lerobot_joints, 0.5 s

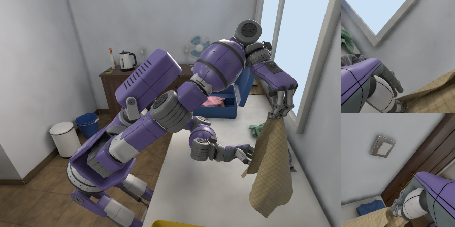R joints 163 2 -83 35 56 -116 66, 622 -131 412, 8 -11 -99, 62 -78 14, 0, tips 14 46 124, 22 49 125, 6 54 126, -13 47 122. L joints 103 10 -73 107 -10 -97 156, 626 -79 170, 81 -55 -21, -56 -83 0, 16, tips 15 -32 125, 21 -63 125, 4 -63 125, -13 -61 122. Torso joints 282. Base. Camera 462 -642 690, -23 84 -49, 97 22 -7
{"right_j1.pos": 162.7, "right_j2.pos": 1.5, "right_j3.pos": -82.8, "right_j4.pos": 35.1, "right_j5.pos": 56.3, "right_j6.pos": -115.7, "right_j7.pos": 65.9, "right_grip.pos": 0, "right_thumb_x.pos": 14.0, "right_thumb_y.pos": 45.9, "right_thumb_z.pos": 124.0, "right_index_x.pos": 21.6, "right_index_y.pos": 49.0, "right_index_z.pos": 125.3, "right_middle_x.pos": 5.6, "right_middle_y.pos": 53.9, "right_middle_z.pos": 126.2, "right_ring_x.pos": -12.6, "right_ring_y.pos": 47.1, "right_ring_z.pos": 121.9, "left_j1.pos": 102.9, "left_j2.pos": 10.2, "left_j3.pos": -73.1, "left_j4.pos": 106.9, "left_j5.pos": -10.3, "left_j6.pos": -96.5, "left_j7.pos": 155.9, "left_grip.pos": 16, "left_thumb_x.pos": 14.8, "left_thumb_y.pos": -32.1, "left_thumb_z.pos": 124.7, "left_index_x.pos": 21.0, "left_index_y.pos": -63.0, "left_index_z.pos": 125.3, "left_middle_x.pos": 3.9, "left_middle_y.pos": -62.7, "left_middle_z.pos": 125.3, "left_ring_x.pos": -12.8, "left_ring_y.pos": -60.8, "left_ring_z.pos": 121.9, "t1.pos": 281.8, "forward.pos": 0.0, "left.pos": 0.0, "turn_left.pos": 0.0}

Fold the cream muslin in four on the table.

{"right_j1.pos": 162.7, "right_j2.pos": 1.5, "right_j3.pos": -82.8, "right_j4.pos": 35.1, "right_j5.pos": 56.3, "right_j6.pos": -115.7, "right_j7.pos": 66.0, "right_grip.pos": 0, "right_thumb_x.pos": 20.0, "right_thumb_y.pos": 80.6, "right_thumb_z.pos": 104.1, "right_index_x.pos": 18.8, "right_index_y.pos": 28.1, "right_index_z.pos": 114.9, "right_middle_x.pos": 5.1, "right_middle_y.pos": 40.4, "right_middle_z.pos": 119.2, "right_ring_x.pos": -12.6, "right_ring_y.pos": 46.9, "right_ring_z.pos": 121.9, "left_j1.pos": 102.8, "left_j2.pos": 9.3, "left_j3.pos": -73.2, "left_j4.pos": 107.0, "left_j5.pos": -10.8, "left_j6.pos": -97.5, "left_j7.pos": 155.8, "left_grip.pos": 1, "left_thumb_x.pos": 15.0, "left_thumb_y.pos": -42.2, "left_thumb_z.pos": 124.7, "left_index_x.pos": 21.0, "left_index_y.pos": -53.3, "left_index_z.pos": 125.5, "left_middle_x.pos": 3.9, "left_middle_y.pos": -53.0, "left_middle_z.pos": 125.4, "left_ring_x.pos": -12.9, "left_ring_y.pos": -49.1, "left_ring_z.pos": 122.0, "t1.pos": 281.8, "forward.pos": 0.1, "left.pos": -0.2, "turn_left.pos": 0.0}
